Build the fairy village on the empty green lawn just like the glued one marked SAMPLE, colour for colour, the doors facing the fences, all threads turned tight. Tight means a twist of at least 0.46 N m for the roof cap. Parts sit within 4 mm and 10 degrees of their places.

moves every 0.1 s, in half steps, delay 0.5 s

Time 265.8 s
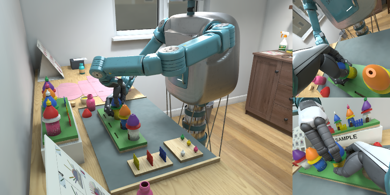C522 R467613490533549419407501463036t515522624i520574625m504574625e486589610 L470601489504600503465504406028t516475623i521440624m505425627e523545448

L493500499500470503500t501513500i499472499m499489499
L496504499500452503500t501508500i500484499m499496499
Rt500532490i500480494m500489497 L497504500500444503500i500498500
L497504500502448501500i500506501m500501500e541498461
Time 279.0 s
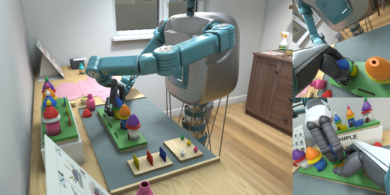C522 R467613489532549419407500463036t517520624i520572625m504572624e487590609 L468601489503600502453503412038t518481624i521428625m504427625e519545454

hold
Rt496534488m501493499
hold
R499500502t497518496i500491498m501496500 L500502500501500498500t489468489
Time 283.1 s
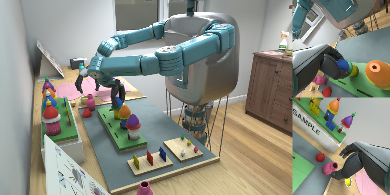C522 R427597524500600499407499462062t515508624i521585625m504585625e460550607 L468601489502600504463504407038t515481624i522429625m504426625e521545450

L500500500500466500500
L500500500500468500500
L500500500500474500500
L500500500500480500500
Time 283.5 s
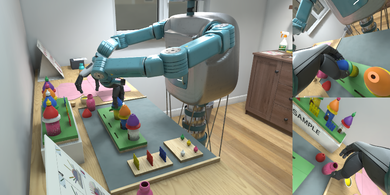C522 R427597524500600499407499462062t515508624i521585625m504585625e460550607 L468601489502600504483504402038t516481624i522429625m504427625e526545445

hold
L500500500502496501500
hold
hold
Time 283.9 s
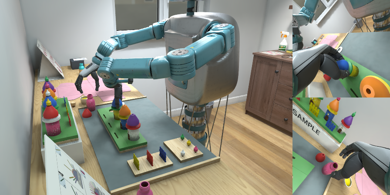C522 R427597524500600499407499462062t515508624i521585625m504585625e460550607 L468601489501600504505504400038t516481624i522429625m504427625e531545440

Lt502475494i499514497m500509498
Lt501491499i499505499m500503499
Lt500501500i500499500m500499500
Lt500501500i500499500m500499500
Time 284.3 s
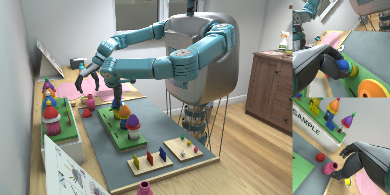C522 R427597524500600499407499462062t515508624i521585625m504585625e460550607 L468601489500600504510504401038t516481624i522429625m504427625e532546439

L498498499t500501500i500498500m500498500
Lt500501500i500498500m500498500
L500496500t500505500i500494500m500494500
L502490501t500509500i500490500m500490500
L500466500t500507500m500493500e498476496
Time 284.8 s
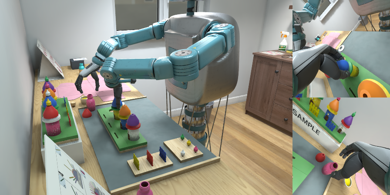C522 R427597524500600499407499462062t515508624i521585625m504585625e460550607 L468601489500600505510504401042t516483625i522427625m504425625e532546439

L501444496498502499500t500503500
L508430481498510499500
R500500500 L517434465500522500500
L524464447500530500500
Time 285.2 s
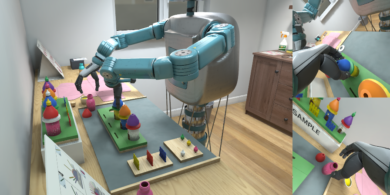C522 R427597524500600499407499462062t515508624i521585625m504585625e460550607 L468600489500600505510504401053t516488625i522421625m504419625e532545439

L528494440500536500500
L530514437500538500500
L529520435500538500500e501502498
L525542445500532500500e500510500
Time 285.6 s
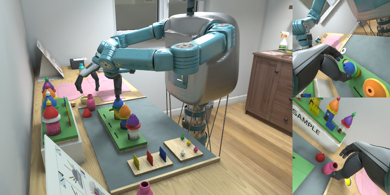C522 R427597524500600499407499462062t515508624i521585625m504585625e460550607 L469587485501600504502504400060t516491625i522416625m504415625e533539437

L518562460500524500500e499522504
L511566478498514499500
L502552491
L500530500
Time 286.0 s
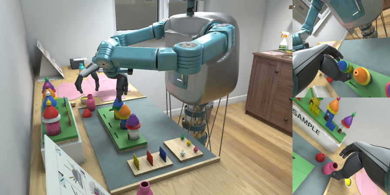C522 R427597524500600499407499462062t515508624i521585625m504585625e460550607 L475588472501600504476504403060t516491625i522416625m504415625e534539436

hold
L500502500
hold
L500500500
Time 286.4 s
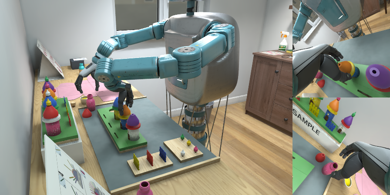C522 R427597524500600499407499462062t515508624i521585625m504585625e460550607 L478600467502600504465504407060t516491625i522416625m504415625e534544437

hold
hold
L502498501
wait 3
R498522499501498498500 L497500500t500494500i499506500m500506500
R498546499 L496500499t500489500i499511500m500511500
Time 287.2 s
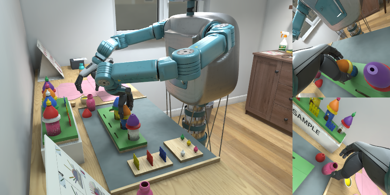C522 R427597524500600499407499462062t515508624i521585625m504585625e460550607 L478602467502600504465504406060t516491625i522416625m504415625e534544437

R498564499502498501500 Lt499488500i500512500m500512500
R498566499502498501500 Lt499491500i500505500m500505500
R500556500 Lt500501500i500501500m501500500
R500542500 Lt501489498i500508499m500503499
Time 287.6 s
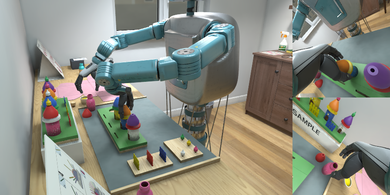C522 R427598524500600499408500462062t515508624i521585625m504585625e460550607 L478601467502600504465504406058t516490625i521417625m504417625e534544437

R501524498 Lt502476494i499516496m500508497
R500508500 Lt503468490i499521494m500511497
hold
Lt502469491i499522494m501513497
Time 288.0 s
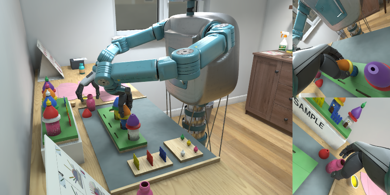C522 R427611524500600500408500461062t515508624i521585625m504585625e462556606 L478601467502600504465504406043t515483625i521425626m504425626e533544438

L499498502500504500500t502470491i499521494
L499498502500510500500t502472492i500520495m501511497
L500500500500518500500t501474493i500517496m501510497
L501500498500522500500t501477494i500516496m500509497
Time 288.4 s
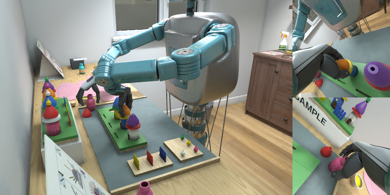C522 R427614524500600500408500461062t515508624i521585625m504585625e462558606 L478601467502600503465504406039t516480624i521427625m504426625e533544438

L500500500500520500500t501479495i499514497m500508498
L500500500500514500500t501480495i499513497
L500500500500508500500t501481496
hold
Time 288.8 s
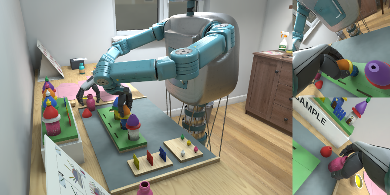C522 R427614524500600500408500461062t515508624i521585625m504585625e462558606 L478601467502600503459504409039t516481624i522428625m504426625e531544439

Lt501478495i499514497
hold
Lt501477495i499515497m501509498
hold
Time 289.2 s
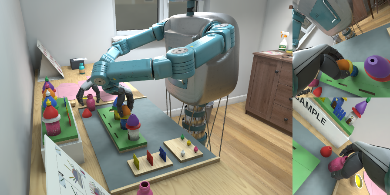C522 R427614524500600500408500461062t515508624i521585625m504585625e462558606 L478601467502600503449504414039t516481624i521428625m504426625e529544441

Lt501476494i499515496
Lt501477495
hold
R500498500
Lt501478495i500513497m500508498
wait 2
Rt500506500i500494500m500495500 Lt501488498i499507499m500504499
Rt500511500i500488500m500489500 Lt500501500i499500500m501500500
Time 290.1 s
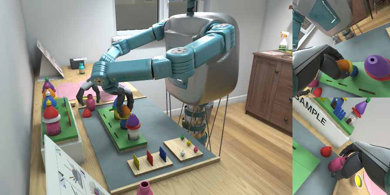C522 R427614524500600500408500461062t515508624i521585625m504585625e462558606 L478601467502600503449504414039t516482624i521428625m504427625e529544441

Rt500512500i500488500m500488500 Li500499500m500499500
Rt500511500i500489500m500488500 Lt500501500i500499500m500498500
Rt500497500i500495500m500496500 Lt500501500i500498500m500498500
Rt500499500i500499500m500501500 Lt500502500i500497500m500497500
Rt501513497i500494498m500498499 Lt500507500i500490500m500492500
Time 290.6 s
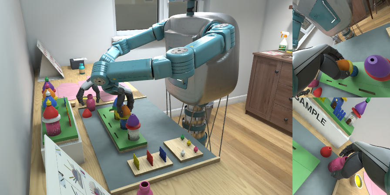C522 R427614524500600500408500461052t515513624i521579625m504580625e462558606 L478601467502600503449504414041t516483624i521427626m504426626e529544441

Rt502526494i499486496m500493498 Lm500492500
Rt503533491i499480494m500490497
Rt502530492i499479494
Rt502531491i499477494m500488497
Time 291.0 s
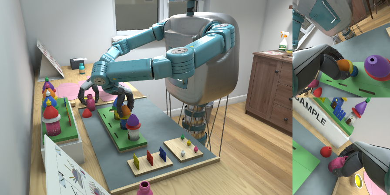C522 R427614524500600500408500461042t515515625i521572626m504572625e462558606 L478601467502600503449504414046t516485625i521425626m504424626e529544441

hold
R501486498500498500500e496486502
R504462498500494500500t503530491i499480494m501490497 L500498500
R516450493500476500500t503528492i499482494m501491497
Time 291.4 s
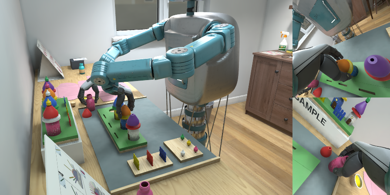C522 R427614524500600500408500461036t515520624i521571625m504572625e462558606 L478601467502600503449504414060t516491625i521416626m504416626e529544441

R540462484500450500500t503526493i499484495
R555476478500432500500t503524494m500492497
R559486477501426498500i499485496
R560488475501424498500t502523495e494480510 L500496500
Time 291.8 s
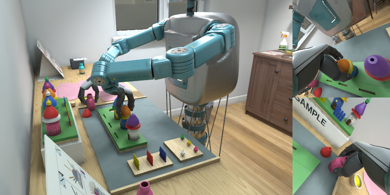C522 R427611523500600500409500459036t514519624i521570626m504571625e462555606 L478601467502600503449504414060t516491625i521416626m504416626e529544441

R559490474500424500500m500493498e495478503 L500494500
R559488474498424499500 L500480500
R560488475500422497500 L500458500
R559490477500424497500t502525494 L495452509499514502500
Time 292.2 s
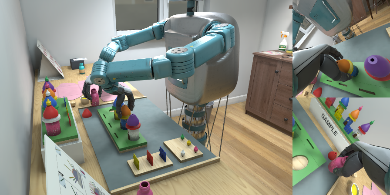C522 R437605520500600501434500425036t515519624i521570625m504571625e461552611 L478601467502600503449504414060t516491625i521416626m504416626e529544441

R555490476501428498500 L485462527499538502500
R542502481500444500500 L476480540499558502500e440478562
R525520489500466500500t502526493i500484495m501492497 L474498546496568502500
R511528496500484500500 L474506546496568502500
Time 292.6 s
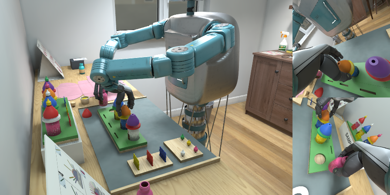C522 R449602515500600500483500401037t515519625i521570625m504571625e460548610 L478597467502600503449504414060t516491625i521416626m504416626e529542441

L477508546497566503500e452488578
Rt503527493i499483495 L480508536497556503500e464484564
R500500500t503528492i498482495m500491497 L485506527499542502500e476488550
L490504518499526502500
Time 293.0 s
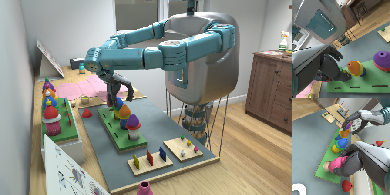C522 R458603511500600500523501403036t515519624i521570625m504571625e460550604 L474592474502600501422502438060t516491625i521416626m504416626e519538451

hold
hold
hold
hold
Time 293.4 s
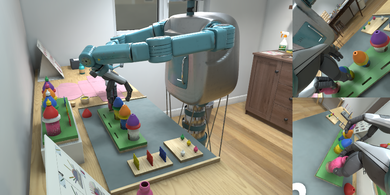C522 R459605511500600500525501403036t515519624i522570625m504571625e460551603 L469593481500600500404500473060t516491625i521416626m504416626e511536465

R500496500498518499500t503527493 L500472497502498501500
R500494500498536499500 L498448493500490500500
R501492498500552500500 L494448476500466500500e507470482
R501492498500562500500t502526493i500483495 L490468460501442498500e512482476
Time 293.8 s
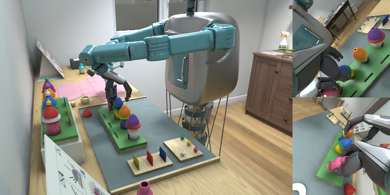C522 R459605510500600500525501403036t515519624i521570625m504571625e460551603 L469594482500600499402500478060t516491625i521416626m504416626e510536467

R500494497500570500500 L487494447501428498500
R500492497498572499500 L488514446500424500500
R501490496498572499500 L487524447500424500500
R501490496497572500500 L487524444502424501500
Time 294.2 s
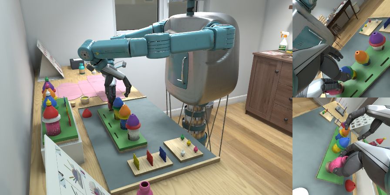C522 R459604510500600500503500400036t515519624i521570625m504571625e460550606 L468586480500600499405499468060t516491625i521416626m504416626e511532464

R503492497499572502500e507514461 L487526444502424501500
R500492497500572500500e506510453 L487524444500424500500
R500494497500568500500t502525494e510510448 L487524447500424500500e544508445
R501500498500560500500 L486524446499424502500e551506443
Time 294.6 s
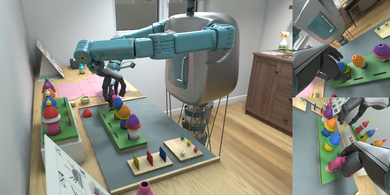C522 R459603510501600500455500411036t515519624i522570625m504571625e460552605 L466587469500600500435500424060t516491625i521416626m504416626e515534457

R501514498500540500500 L486522449499428502500e551508449
R503528500500520500500m501492498 L489522454502434501500e549510455
R499522502 L491518464502446501500
L495512472499462502500
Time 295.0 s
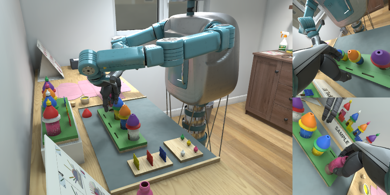C522 R459601509500600499417500444036t515519624i522570625m504571625e462555596 L463592458501600500484500401060t516491625i521416626m504416626e523537446

R500500500 L497506485499480502500
hold
hold
hold
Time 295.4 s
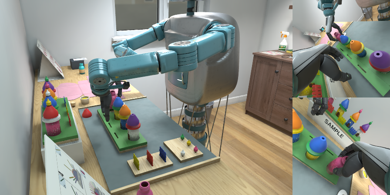C522 R459605509500600498408499461036t515519624i522570625m505571625e464558592 L461597449500600500531500405060t516491625i521416626m504416626e533538437

R500502500
R500506500503502500500
R500510503
R502508501
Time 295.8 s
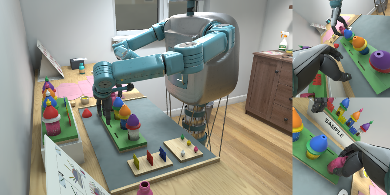C522 R459605509500600498408499461036t515519624i522570625m505571625e464558592 L460597447500600500539500408060t516491625i521416626m504416626e535539435

R499508502t504525493m500491497
R500506500
R500506500
R500504500t503528493i499482495m500491497
R500504500
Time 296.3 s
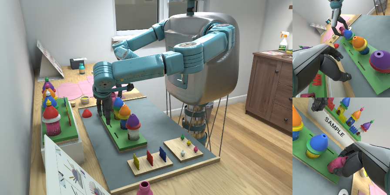C522 R459607510500600500408500462036t515519624i522570625m505571625e464559591 L460597447500600500539500408060t516491625i521416626m504416626e535539435

R500506500t502528492
R500508500t502528493
R500508500t502527493
R500508500
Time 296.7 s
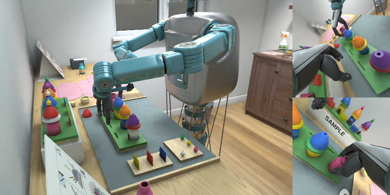C522 R459608510500600500408500462036t516519624i522570625m504571625e465559591 L460597447500600500539500408060t516491625i521416626m504416626e535539435

R500512500
R503512500
Rt504526493i498484495
R500500497
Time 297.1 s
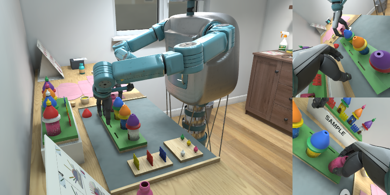C522 R459609510500600500408500462036t515519624i522570625m504571625e465560591 L460597447500600500539500408060t516491625i521416626m504416626e535539435

R501500498
hold
hold
hold
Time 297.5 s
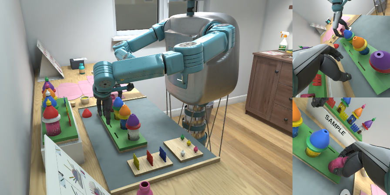C522 R459610510500600499408499462036t514519624i522570625m504571625e465560592 L460597447500600500539500408060t516491625i521416626m504416626e535539435

hold
R501502498503500500500t504528493i500483495
R503502497506498500500
R503504497509498502500
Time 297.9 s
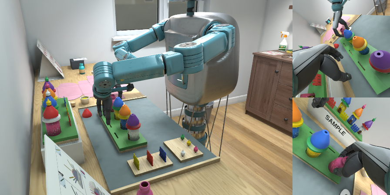C522 R459609510500600500408500461036t515519624i520570625m504571625e465560591 L460597447500600500539500408060t516491625i521416626m504416626e535539435

R503508500
R503512500
R503516500
hold
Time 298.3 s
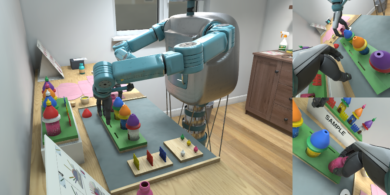C522 R459609510500600501408500461036t515519624i521570625m504571625e465560591 L460597447500600500539500408060t516491625i521416626m504416626e535539435

R504514498
hold
hold
R505512497503500500500
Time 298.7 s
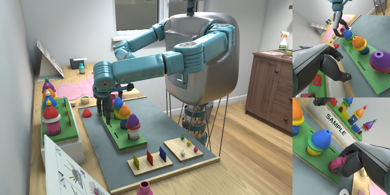C522 R459610510499600504408500461036t514519624i521570625m504571625e465560590 L460597447500600500539500408060t516491625i521416626m504416626e535539435

R505508494510500501500
R505504494514498502500
R504508495512498502500
R504516498t506529492i499483495m501490497
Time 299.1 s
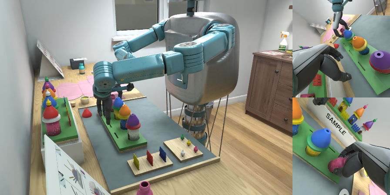C522 R458610510499600504408500461036t514519624i521569625m504571625e465560590 L460597447500600500539500408060t516491625i521416626m504416626e535539435

R503518500
hold
hold
hold
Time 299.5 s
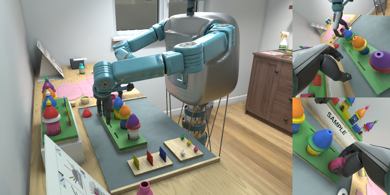C522 R459610509497599510408501461036t514519624i521570625m504571625e466559586 L460597447500600500539500408060t516491625i521416626m504416626e535539435

R504512498503500500500
R505508497509500502500
R504504495513500503500
R503510497
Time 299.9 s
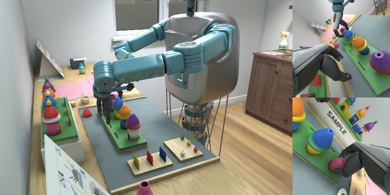C522 R459610510496599510408501461036t514519624i520569624m504571625e466559586 L460597447500600500539500408060t516491625i521416626m504416626e535539435

R503516500
R502518501
R503518500
hold
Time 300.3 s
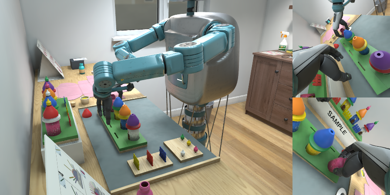C522 R459609509495599515408501461036t515519624i520569625m504571625e466558583 L460597447500600500539500408060t516491625i521416626m504416626e535539435

hold
R504514498503498500500
R505510497507498501500
R505504497510500503500
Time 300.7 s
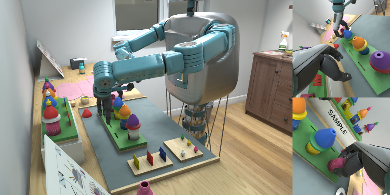C522 R458610509494599516408501461036t514519624i520569624m504571625e467559583 L460597447500600500539500408060t516491625i521416626m504416626e535539435

R504508498509500502500
R501514498
R502518501
R503518500
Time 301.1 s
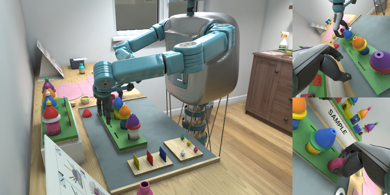C522 R459610509494598517408501461036t514519624i520569624m504571625e467558582 L460597447500600500539500408060t516491625i521416626m504416626e535539435

hold
R504516498
hold
hold
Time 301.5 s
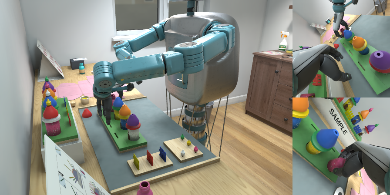C522 R459610509492598521408501461036t515519624i520569624m504571625e467558580 L460597447500600500539500408060t516491625i521416626m504416626e535539435

R504514498503500500500
R505508497507500501500
R505504497510498503500
R504508498
R503516500
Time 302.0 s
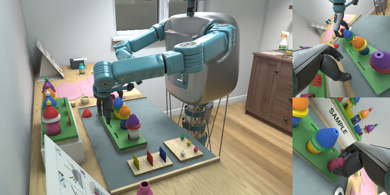C522 R459610509492598521408501461036t514519624i520569624m504571625e467558580 L460597447500600500539500408060t516491625i521416626m504416626e535539435

R502520501
hold
Ri500484496m500489495
hold
